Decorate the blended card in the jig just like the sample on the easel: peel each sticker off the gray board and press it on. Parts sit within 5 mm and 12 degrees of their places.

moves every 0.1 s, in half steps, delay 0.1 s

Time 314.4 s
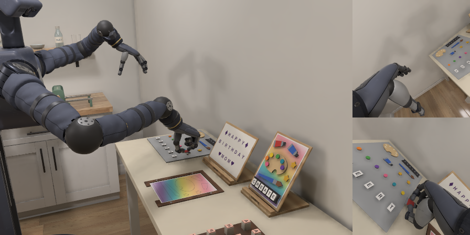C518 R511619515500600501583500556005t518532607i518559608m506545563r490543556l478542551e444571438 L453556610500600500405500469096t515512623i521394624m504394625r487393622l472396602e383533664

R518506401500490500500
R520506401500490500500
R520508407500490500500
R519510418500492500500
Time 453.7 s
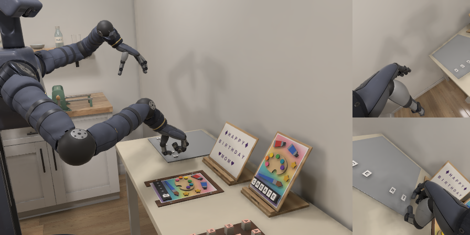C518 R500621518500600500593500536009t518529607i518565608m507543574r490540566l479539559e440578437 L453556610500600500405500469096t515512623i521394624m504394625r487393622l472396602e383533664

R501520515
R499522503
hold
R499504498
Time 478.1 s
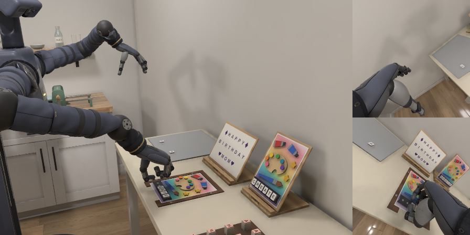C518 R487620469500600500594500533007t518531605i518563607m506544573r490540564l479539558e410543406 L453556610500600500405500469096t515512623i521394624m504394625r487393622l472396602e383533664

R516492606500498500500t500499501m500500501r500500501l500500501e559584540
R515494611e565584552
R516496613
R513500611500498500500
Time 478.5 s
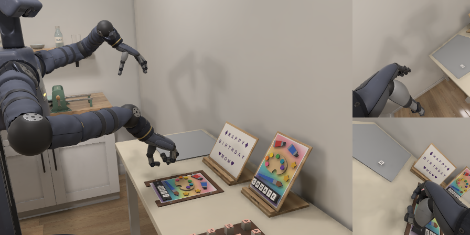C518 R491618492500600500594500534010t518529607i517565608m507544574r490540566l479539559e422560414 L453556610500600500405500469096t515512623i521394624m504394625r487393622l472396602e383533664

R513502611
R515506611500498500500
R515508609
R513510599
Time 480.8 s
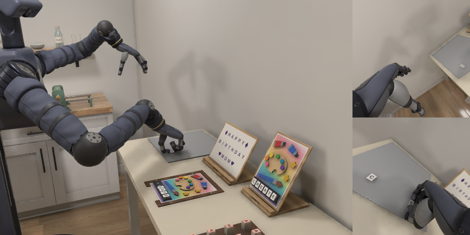C518 R497625532499600500593501536005t518532606i518560608m507544573r490541565l479539558e443584448 L453556610500600500405500469096t515512623i521394624m504394625r487393622l472396602e383533664

R498478488t500505498i501494498m500500497r500500497
R498476475t500506497i501494497m500500497l501501498
R495478453i501493497m500500497r500500497l500500498
R492482431
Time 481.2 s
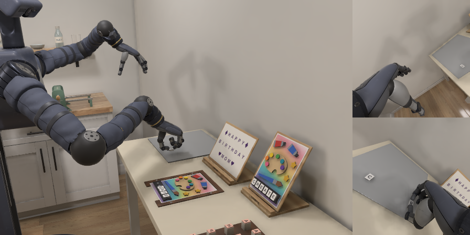C518 R497621528500600500593500536005t518532607i518560608m507544569r490540561l479540556e443582446 L453556610500600500405500469096t515512623i521394624m504394625r487393622l472396602e383533664

R488486413t500507497m500500497r500500497l500500498
R488490405500502500500
R488494399m500500497r500501497l501501498
R488496399
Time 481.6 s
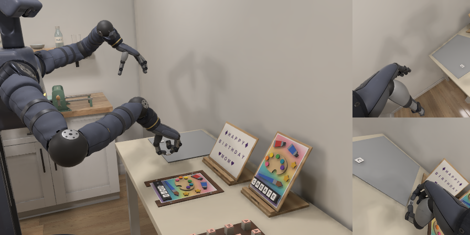C518 R494618510500600500594500535005t517532607i518560608m507544566r491540559l479540553e436576431 L453556610500600500405500469096t515512623i521394624m504394625r487393622l472396602e383534664

R488498399501502502500m500501498r499501498l500501498
R488500399
R488504399500502500500
R487506403m500501499r500502499l500501499
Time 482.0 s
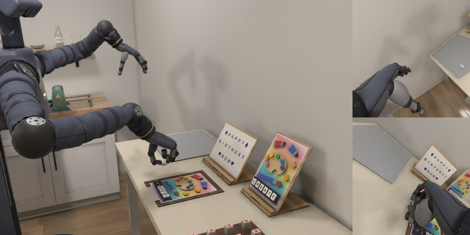C518 R491618488499600500594501534005t517532607i518560608m507545564r490541557l479541551e423563415 L453556610500600500405500469096t515512623i521394624m504394625r487393622l472396602e383534664

R488510413
R490512425500502500500
R493516447
R496518468
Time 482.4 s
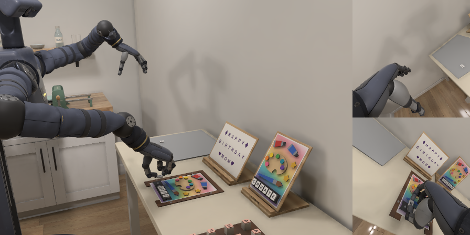C518 R489620470500600500594500533006t517532607i518560608m507545563r490543556l478542551e413548407 L453556610500600500405500469096t515512623i521394624m504394625r487393622l472396602e383534664

R499518485
R501518496
R501514502
R500510500
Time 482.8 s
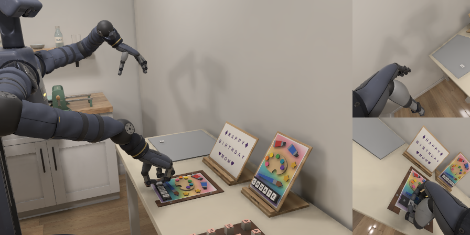C518 R488624467500600500594500533006t517532607i518560608m507545563r490543556l478542551e412546407 L453556610500600500405500469096t515512623i521394624m504394625r487393622l472396602e383533664

R500504500
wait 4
Rt501504498i501496498
Rt501500500i500499500
R498496501t500498500i500502500
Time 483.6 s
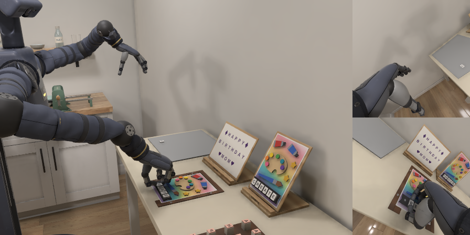C518 R488625467500600500594500533006t517532607i518560608m507545563r490543556l478542551e412547407 L453556610500600500405500469096t515512623i521394624m504394625r487393622l472396602e383533664

R496490499t500497500i500503500
R486488490t499495500i499506500m500500501
R477494480i499506500m500499505r500499502l500499501
R480502483i499504499m500499506r500498506l500498505
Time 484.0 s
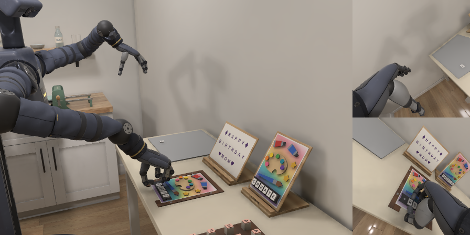C518 R486623466500600500594500533012t517528607i518564609m507545563r490543556l478542551e411544406 L453556610500600500405500469096t515512623i521394624m504394625r487393622l472396602e383533664

R492506494m500500506r500498504l500498504
R500508500m500500506r500499507l501499506
R501506502m500499505r500499505
Rl501500504
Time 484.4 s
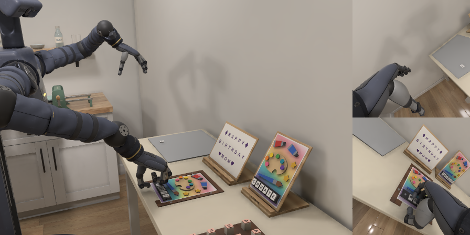C518 R485624465500600500594500533014t517526607i517567608m507544571r490541562l479539556e409541406 L453556610500600500405500469096t515512623i521394624m504394625r487393622l472396602e383533664

R498502501m500499502r500500502l500500502
R500504500
R500506500
Ri500500501
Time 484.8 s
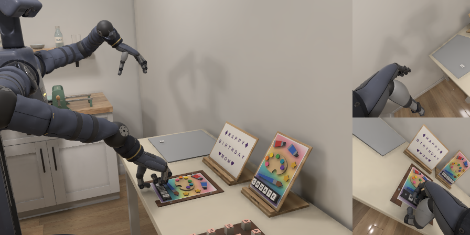C518 R485625465500600500594500533013t517526607i517567607m507543574r490540566l479539559e410542406 L453556610500600500405500469096t515512623i521394624m504394625r487393622l472396602e383533664

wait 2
R497496499t501502499i500500501
R498486501t501504498i500498500m500500499r500500499l500500499
R501480515t501507497i501495498m500500497r500500497l501500497
R500480532t501506498i501494498
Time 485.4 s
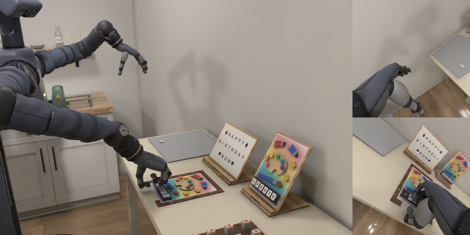C518 R484623465500600500594500533012t517528606i517566608m507543574r490541566l478539559e409541406 L453556610500600500405500469096t515512623i521394624m504394625r487393622l472396602e383534664

R500484557t500499501i500500501m500500501r500500502l500500502
R500486578t500498501i500500501r500500502l500500502
R500490597500498500500t499496502i499503502
R499492608r500500501l500500501e555586541
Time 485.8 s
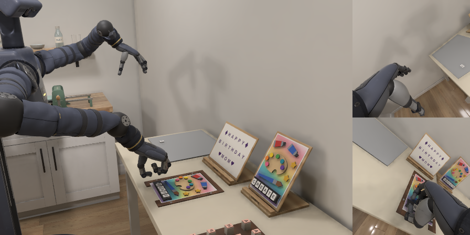C518 R485620476500600500594500533007t518531606i518563607m507543573r490540565l479539559e413548407 L453556610500600500405500469096t515512623i521394624m504394625r487393622l472396602e383533664

R501492613e564584553
R499494614e564586566
R499498612500498500500e561584577
R499500612e560574586
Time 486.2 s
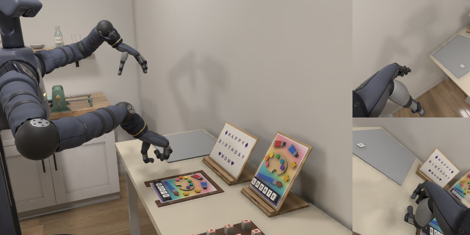C518 R485618499500600500594500534010t517529607i517565608m507543574r490540566l478539560e426567418 L453556610500600500405500469096t515512623i521394624m504394625r487393622l472396602e383533664

R499500612e558564593
R499500614e555554598
R499502614
R499504612500498500500
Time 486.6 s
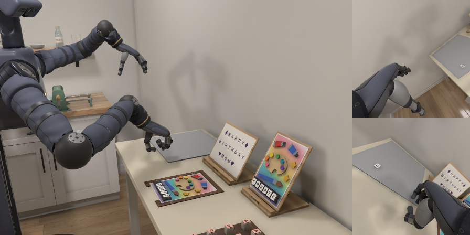C518 R485618523499600500594501535010t517529607i517565608m507543574r490540566l478539560e439581438 L453556610500600500405500469096t515512623i521394624m504394625r487393622l472396602e383533664

R498506610
R500508609
R499510599
R500510582501498497500
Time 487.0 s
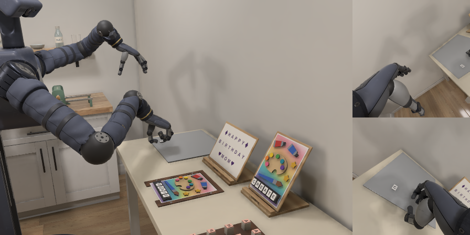C518 R485620547499600500593501536010t517529607i517565608m507543574r490540566l478539560e447588461 L453556610500600500405500469096t515512623i521394624m504394625r487393622l472396602e383533664

R498514558
R499516534e504502530
R501520515
R501520504
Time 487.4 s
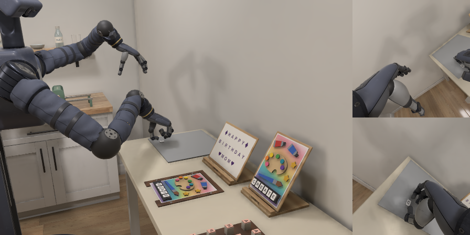C518 R485623561500600500593500536010t517529607i517565608m507543574r490540566l478539560e448590473 L453556610500600500405500469096t515512623i521394624m504394625r487393622l472396602e383533664

R500514500
hold
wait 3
Rt501505500i501495500
R502500499
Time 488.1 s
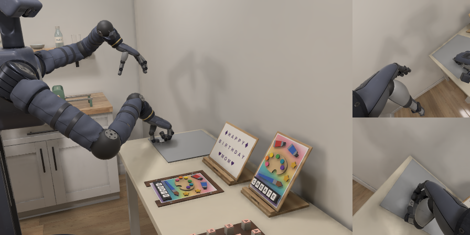C518 R486625561500600500593500536010t517529607i517565608m507543574r490540566l478539560e448591473 L453556610500600500405500469096t515512623i521394624m504394625r487393622l472396602e383533664

Ri501494500
Rt500499500i501494500
Rt500500498i500498498r500500499
Rt500503497i501496497m500500498r500500497l500500498
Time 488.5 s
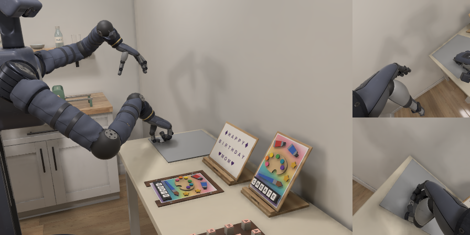C518 R486625561500600500593500536005t518531607i518560609m507543574r490540566l478539560e448591473 L453556610500600500405500469096t515512623i521394624m504394625r487393622l472396602e383533664

R497492499t500506496i500495496m500500497l501500497
R499482496t500506497i501495497m500500497r500500497
R500478487t500506497i501493497m500500497r500500497l501501497
R501480472m500500497
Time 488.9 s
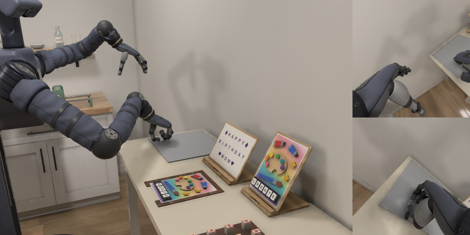C518 R486624561500600500593500536005t518532606i518561608m507543571r490540563l479539557e448590473 L453556610500600500405500469096t515512623i521394624m504394625r487393622l472396602e383533664

R503482451m500500497r500500497l500500498
R502484428m500500497r500500497l500500498
R502486409501502502500
R503490400m500500497r500501497l500501498
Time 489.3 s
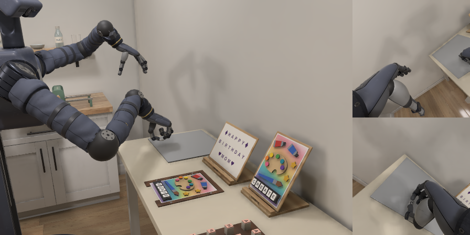C518 R486620551500600500593500536005t518532606i518561608m507543568r491540560l479540554e447589464 L453556610500600500405500469096t515512623i521394624m504394625r487393622l472396602e383533664

R502494396498502501500e475472403
R502494396498502501500e468464403
R504496396500502500500m500501498r499501499l500501498e460460404
R504498396
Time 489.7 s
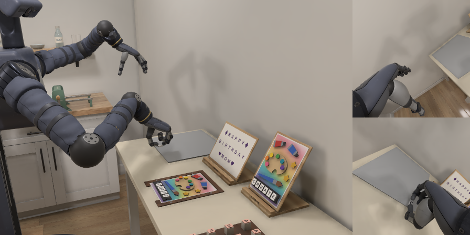C518 R486618529500600500594500535005t518532606i518561608m507543565r491541557l479541552e441583444 L453556610500600500405500469096t515512623i521394624m504394625r487393622l472396602e383533664

R502500396500502500500
R502500396m500501499r500501499
R502502396498502501500
R504502396
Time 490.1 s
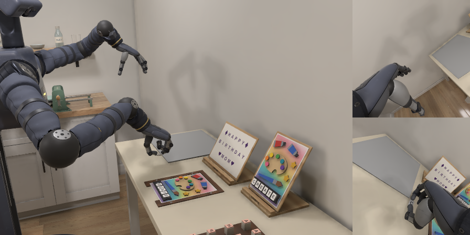C518 R486618507500600500594500534005t518532606i518561608m507544563r490542556l478542551e430573424 L453556610500600500405500469096t515512623i521394624m504394625r487393622l472396602e383533664

R504504396500502500500
R502508398
R504510408500502500500
R502510423
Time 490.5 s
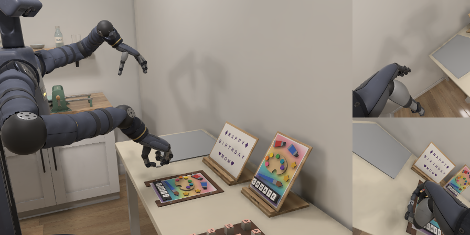C518 R487619485500600500595500532006t518532606i518561608m507545563r490542556l478542551e418557411 L453556610500600500405500469096t515512623i521394624m504394625r487393622l472396602e383533664

R501514445
R501516466
R499518485
R501518496
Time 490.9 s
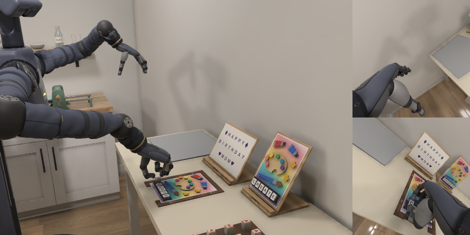C518 R487622473500600500595500532006t518532606i518561608m507545563r490542556l478542551e413548407 L453556610500600500405500469096t515512623i521394624m504394625r487393622l472396602e383533664

R500514500
R500508500
hold
hold
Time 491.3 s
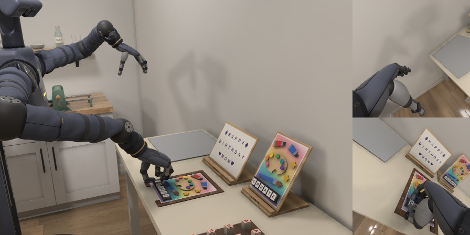C518 R487625472500600500595500532006t518532606i518561608m507545563r490542556l478542551e413549407 L453556610500600500405500469096t515512623i521394624m504394625r487393622l472396602e383533664

hold
hold
hold
R499500503500496500500
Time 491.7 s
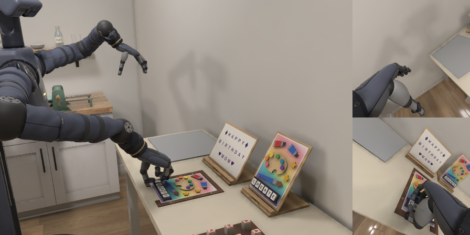C518 R487625472500600500595500532006t518532606i518561608m507545563r490542556l478542551e413549408 L453556610500600500405500469096t515512623i521394624m504394625r487393622l472396602e383533664

R497500505500490500500
R499500504
hold
hold
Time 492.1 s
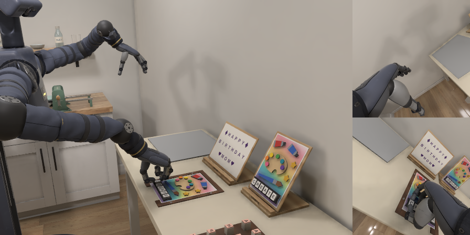C518 R487625472500600500593500536006t518532606i518561608m507545563r490542556l478542551e413549407 L453556610500600500405500469096t515512623i521394624m504394625r487393622l472396602e383533664

hold
hold
R500502500t500503499i501496498
Rt500499500i500499500
R498498501t500498500i500502500
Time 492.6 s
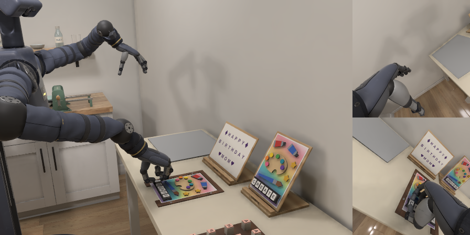C518 R487625473500600500593500536006t518532606i518561608m507545563r490542556l478542551e413549408 L453556610500600500405500469096t515512623i521394624m504394625r487393622l472396602e383533664

R497492499t500496501i499503500
R487490487t500496501i500505500
R478494478t499497500i499506500m500499503r500499502l500499502
R480502483i500504499m500499506r500499504l500499503
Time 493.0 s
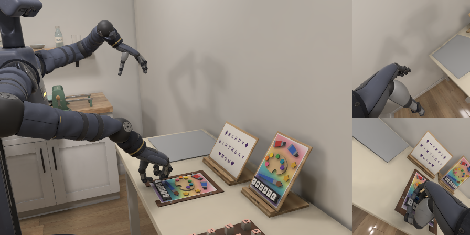C518 R485623471500600500593500536012t518528607i518564608m507545563r490542556l478542551e412547407 L453556610500600500405500469096t515512623i521394624m504394625r487393622l472396602e383533664

R492506494r500497505l501497504
R500508500m500500506r500499506l501499505
Rm500500506
R500502500r500501503l500500503
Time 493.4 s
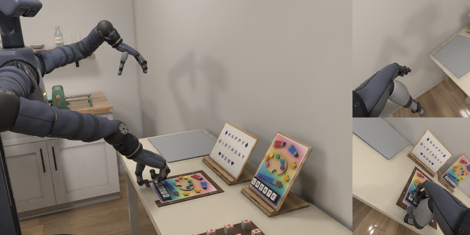C518 R483624470500600500593500536013t517527607i518567607m507544570r490540562l479539556e411544406 L453556610500600500405500469096t515512623i521394624m504394625r487393622l472396602e383533664

R500502500r500500502
R500506500i499500501r500500502l500500502
hold
R497506499
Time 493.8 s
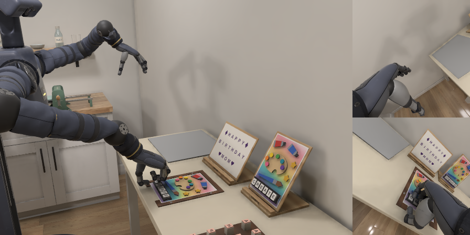C518 R483625470500600500593500536013t517527607i517566607m507544574r490540565l479539559e411544406 L453556610500600500405500469096t515512623i521394624m504394625r487393622l472396602e383533664

R497506499r500500501
Ri499501502
hold
Rt500495500i499506502
R497498499t498489501i497516503
R499486498t497487507i497525510m499500501
R503474497t497488507i497525510
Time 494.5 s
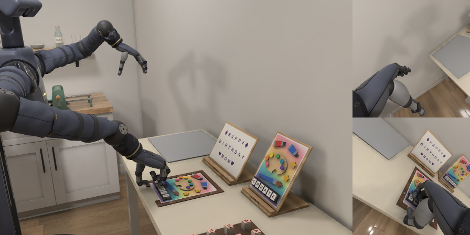C518 R483624470500600500593500536019t517523607i517570607m507544574r490540566l479540559e410543406 L453556610500600500405500469096t515512623i521394624m504394625r487393622l472396602e383533664

R505464496t499492506i499511506
R515450487i500497501
R525438473t501498502i501492499
R536434457
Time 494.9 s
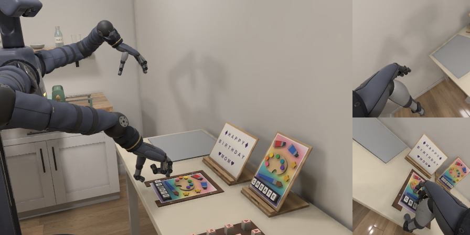C518 R485617468500600500593500536042t515510614i514591617m506544574r490540566l479540559e409540406 L453556610500600500405500469096t515512623i521394624m504394625r487393622l472396602e383533664

R549436444i501497500
R557444437
R559452435i500499500
R554462440
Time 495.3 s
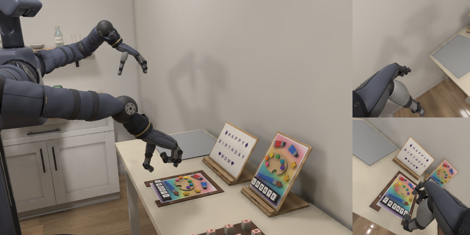C518 R494604457500600500593500536039t515510616i515585617m506544574r490540566l479540559e407535405 L453556610500600500405500469096t515512623i521394624m504394625r487393622l472396602e383533664

R546470449
R534476464500500500500
R520482477
R509490489
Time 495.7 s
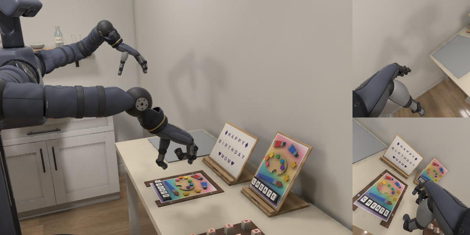C518 R504597446500600500593500536039t515510616i515584616m506544574r490540566l479540559e409538406 L453556610500600500405500469096t515512623i521394624m504394625r487393622l472396602e383533664

hold
hold
hold
hold
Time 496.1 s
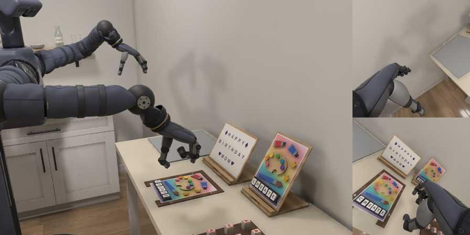C518 R505595444500600500593500536039t515510616i515584616m506544574r490540566l479540559e409539406 L453556610500600500405500469096t515512623i521394624m504394625r487393622l472396602e383533664

hold
hold
hold
hold
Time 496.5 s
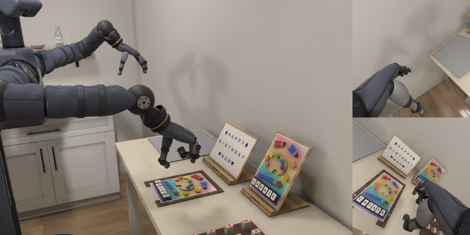C518 R505595444500600500593500536039t515510616i515584616m506544574r490540566l479540559e409539406 L453556610500600500405500469096t515512623i521394624m504394625r487393622l472396602e383533664

hold
